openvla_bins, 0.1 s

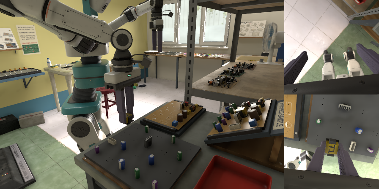R -54 79 604, 3 94 33, -57 29 -77, 29. L 93 -283 1077, 4 94 34, 16 33 -93, 128. Base. Camera 1217, -4 -94 -34

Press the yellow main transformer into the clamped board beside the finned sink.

144 124 138 128 99 118 0 128 128 128 128 128 128 255 128 128 128
